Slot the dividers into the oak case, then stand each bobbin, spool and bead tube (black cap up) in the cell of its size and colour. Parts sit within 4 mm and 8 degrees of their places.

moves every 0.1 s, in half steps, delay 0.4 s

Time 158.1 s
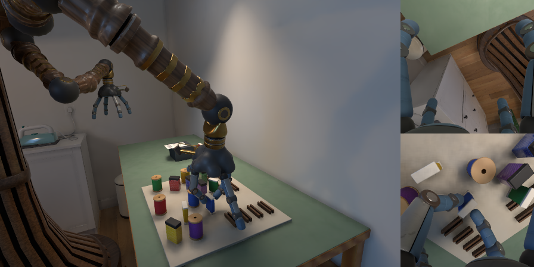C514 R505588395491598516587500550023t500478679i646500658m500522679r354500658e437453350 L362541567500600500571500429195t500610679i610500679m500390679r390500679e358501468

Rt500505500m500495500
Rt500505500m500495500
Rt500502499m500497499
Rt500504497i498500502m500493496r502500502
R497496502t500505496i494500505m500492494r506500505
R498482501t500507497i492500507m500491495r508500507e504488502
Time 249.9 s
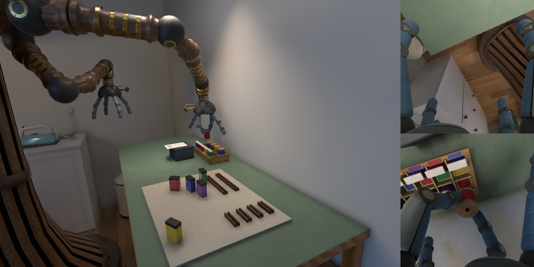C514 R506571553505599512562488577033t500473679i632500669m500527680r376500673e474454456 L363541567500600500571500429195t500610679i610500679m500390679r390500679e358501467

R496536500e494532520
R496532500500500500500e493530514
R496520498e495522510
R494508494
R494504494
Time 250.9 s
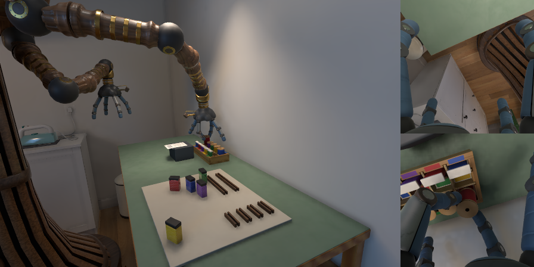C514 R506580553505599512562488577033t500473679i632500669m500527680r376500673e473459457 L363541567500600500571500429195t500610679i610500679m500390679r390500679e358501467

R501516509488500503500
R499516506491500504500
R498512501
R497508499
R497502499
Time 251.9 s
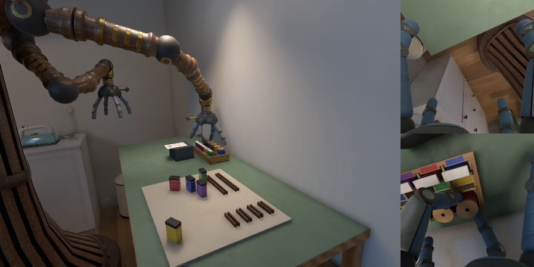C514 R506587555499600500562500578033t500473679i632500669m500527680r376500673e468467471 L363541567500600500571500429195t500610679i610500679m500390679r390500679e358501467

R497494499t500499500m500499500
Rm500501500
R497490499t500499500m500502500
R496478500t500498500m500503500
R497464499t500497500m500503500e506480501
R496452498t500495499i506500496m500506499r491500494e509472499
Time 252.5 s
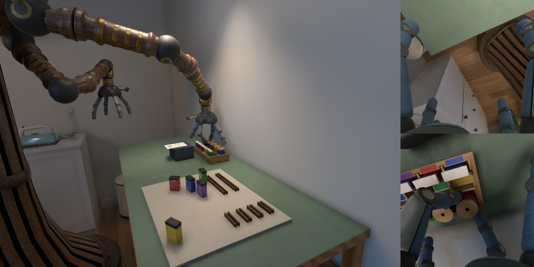C514 R506586555500600500562500578035t500472680i632500669m500527680r376500673e468467471 L363541567500600500571500429195t500610679i610500679m500390679r390500679e358501467

R496444491t500497499i507500495m500504499r485500490e511466484
R492446462r484500489e518462455
R487452432i507500494r487500490e525460432
R485470410r491500493e522464417
R483486399m500499500r494500495
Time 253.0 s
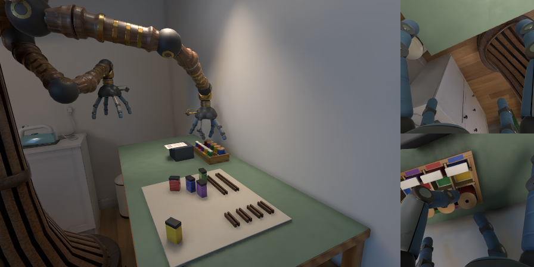C514 R506578555500600500562500578044t500468679i634500668m500532680r373500671e470461469 L363541567500600500571500429195t500610679i610500679m500390679r390500679e358501467

R482494398i505500496
R482498398e506482410
R482498398498498501500i505500496r499500499e502480415
R482498398i505500496e498482416
R481498396e495484418
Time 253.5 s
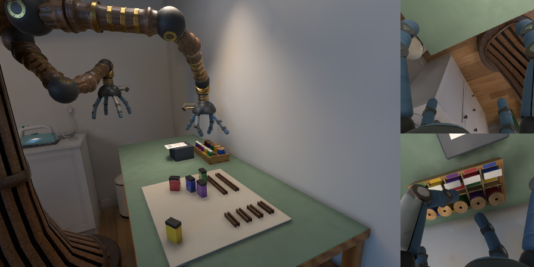C514 R503569530500600500562499578046t500467679i639500664m500533679r355500658e476448442 L363541567500600500571500429195t500610679i610500679m500390679r390500679e358501467

R482498398e490484414
R483498397i502500498e487486418
R483498397e482488417
R482498398e480484420
R482498398498498501500i503500497e476484423
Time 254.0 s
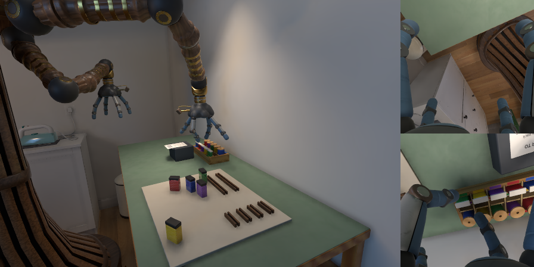C514 R499569505501600500562499579046t500467679i644500659m500533679r354500657e476442422 L362541567500600500571500429195t500610679i610500679m500390679r390500679e358501468

R482498398e473482425
R482498398e470482427
R482498398e465486423
R483498399e462488427
R482498398e452504414
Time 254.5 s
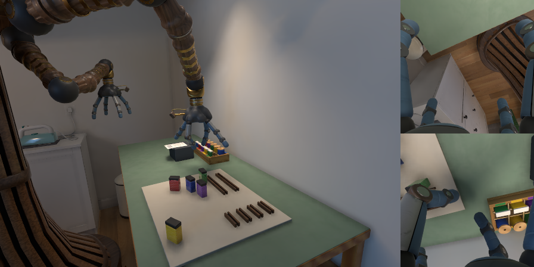C514 R495570476500600500561500579046t500467679i644500660m500533679r354500657e471437398 L362541567500600500571500429195t500610679i610500679m500390679r390500679e358501468

R482498398e444518410
R483498397500500500500e445502421
R480500399
R482498398
R483496399500498500500
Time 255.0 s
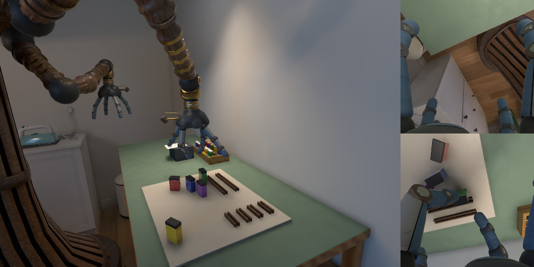C514 R491569445500600500561500579046t500467679i644500660m500533679r354500657e456434370 L363540567500600500571500429195t500610679i610500679m500390679r390500679e358501468

R482498398e445482448
R481498396e455470463
R482498398e458470468
R484496398e454482465
R482498398e446490461
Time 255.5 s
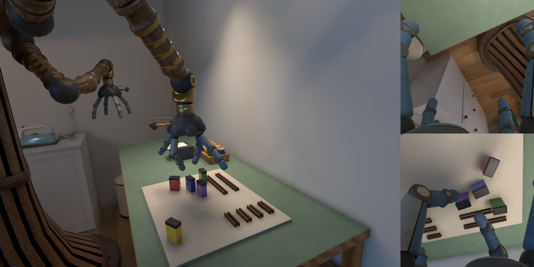C514 R487569419500600500560500580046t500467679i644500660m500533679r354500657e444430356 L363541567500600500571500429195t500610679i610500679m500390679r390500679e358502468

R483498397e445496462
R482500398e458484475
R481504400e477474491
R485516410497498499500e492484498
R488530427e499504498
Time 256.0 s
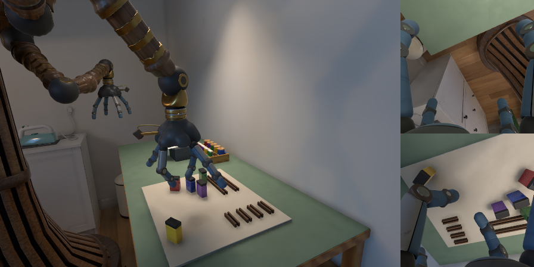C514 R483570390500600500560500580046t500467679i644500660m500533679r354500657e429424344 L363541567500600500571500429195t500610679i610500679m500390679r390500679e358501468

R493536459e507522500
R496532486e510528501
R496520500e507522500
Re506510501
hold
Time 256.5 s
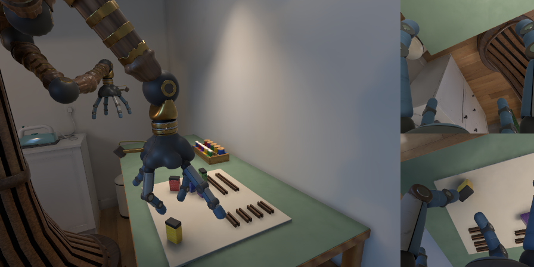C514 R479575366500600500559500581046t500467679i644500660m500532679r354500657e422420340 L363541567500600500571500429195t500610679i610500679m500390679r390500679e358501468

hold
R498508501
R498520501
R498526501
R499526498e508526502
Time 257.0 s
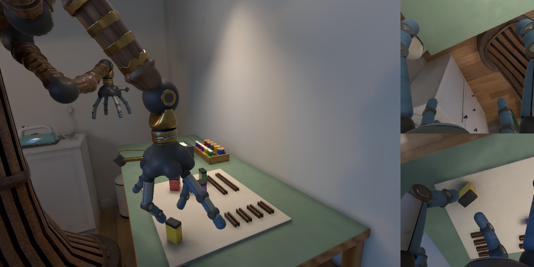C514 R479578366500600500559500581046t500467679i644500660m500532679r354500657e423423341 L362541567500600500571500429195t500610679i610500679m500390679r390500679e358501468

R497522499e509522503
R496518500e506520501
R498508501e502516499
Re503510501
hold
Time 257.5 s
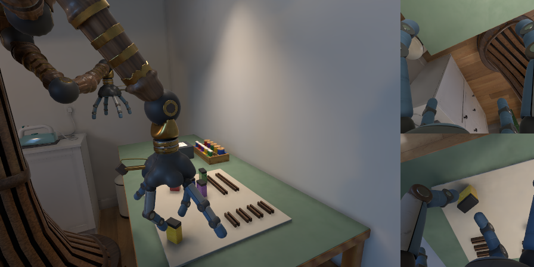C514 R479585366500600500559500581046t500467679i644500660m500532679r354500657e425428341 L363541567500600500571500429195t500610679i610500679m500390679r390500679e358501468

hold
Rt500503500i502500498m500496500
Rt500505500m500494500
Rt500505500m500494499
Rt500505500i503500497m500494499
Rt500505500m500494500
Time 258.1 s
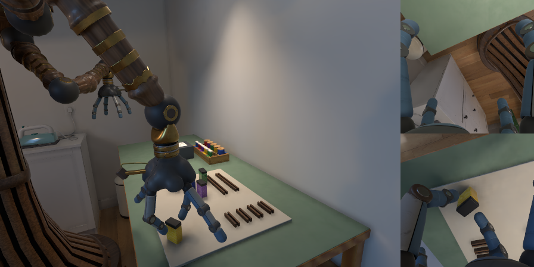C514 R479587366500600499559500581046t500467679i644500660m500532679r354500657e426430341 L363541567500600500571500429195t500610679i610500679m500390679r390500679e358501468

Rt500505500m500495500
Rt500505500m500495500
Rt500505500m500494500
Rt500505500m500495500
Rt500505500m500494500
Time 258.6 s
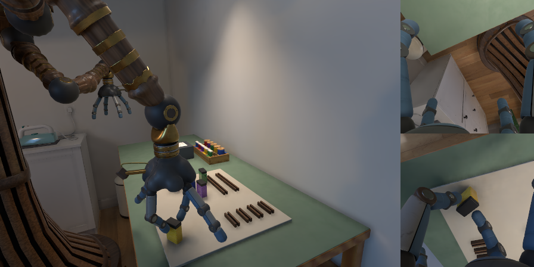C514 R479587366500600499559500581031t500474679i642500661m500525679r354500657e426430341 L363541567500600500571500429195t500610679i610500679m500390679r390500679e358501468

Rt500502499m500496498r501500501
Rt500504497i500500499m500492495r506500505
R496496500i497500503r507500506
R497482499t500507497i495500504m500491496r508500506
R497464499i496500503r508500506
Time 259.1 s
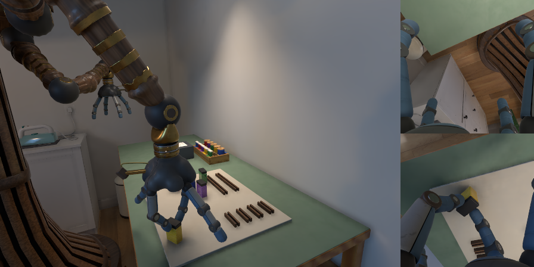C514 R480587366500600499559500581020t500480680i642500661m500519680r354500657e426430341 L363541567500600500571500429195t500610679i610500679m500390679r390500679e358501468

R497450499i496500503r508500506e490462499
R496444500i496500503r508500505e487460499
R497440499i496500503r508500505e489456502
R497440502r508500505e492452505
R499438506e494450509
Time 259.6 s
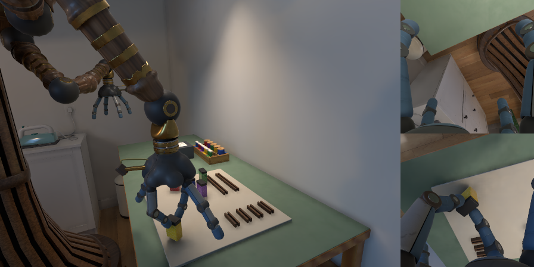C514 R480582366500600499559500581018t500481679i636500666m500519680r364500665e424424341 L363541567500600500571500429195t500610679i610500679m500390679r390500679e358501468

R498438516502502499500e497450514
R501448547502506499500e516456525
R504462581500508500500
R507478600500508500500
R509490606501508497500e537518521
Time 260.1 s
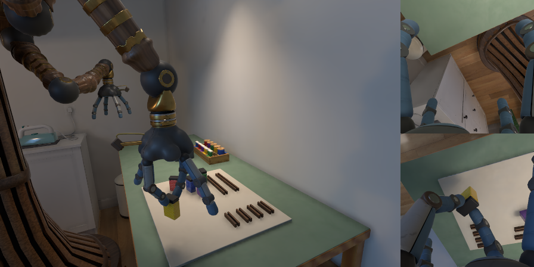C514 R479567367500600499559500581018t500481679i632500669m500519680r374500672e422412342 L363541567500600500571500429195t500610679i610500679m500390679r390500679e358501468

R507496607501508497500e538528518
R504498607501508497500e546526527
R504498607501508497500e541542519
R507498607501508497500e541546519
R509498606501510497500e552534536
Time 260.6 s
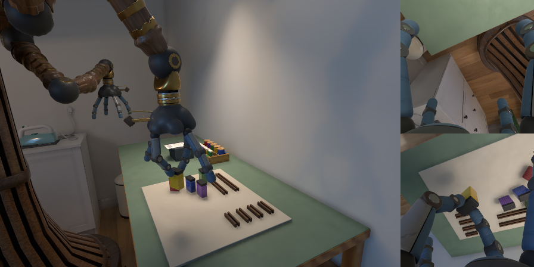C514 R482558388502600499565499576018t500481679i632500669m500519680r375500673e429405350 L363541567500600500571500429195t500610679i610500679m500390679r390500679e358501468

R507498607501508497500e557526549
R506498608501508497500e557526551
R507496607502508496500e555526555
R506498606502508496500e555526562
R507498607501508497500
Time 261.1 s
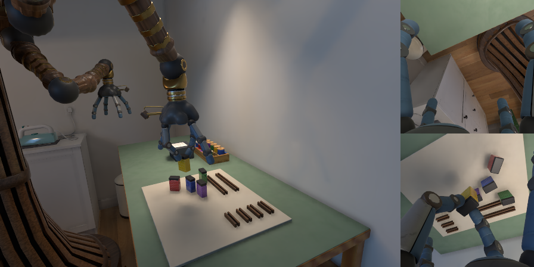C514 R484559420504600499572498570018t500481679i632500669m500519680r375500673e445414360 L363541567500600500571500429195t500610679i610500679m500390679r390500679e358501468

R507496607501510497500
R507498607501510497500e549528573
R506498606501508497500e548526581
R507496607502508496500e542526580
R506496608502508496500e539528582
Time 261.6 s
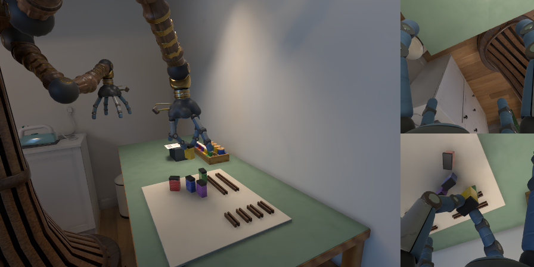C514 R487558450506600499577496563018t500481679i632500669m500519680r375500673e459421378 L363541567500600500571500429195t500610679i610500679m500390679r390500679e358501468

R506498606501508497500e535526584
R506498606501508497500
R506498606502510496500
R507496607502510496500e522526590
R507496607501508497500e519522600
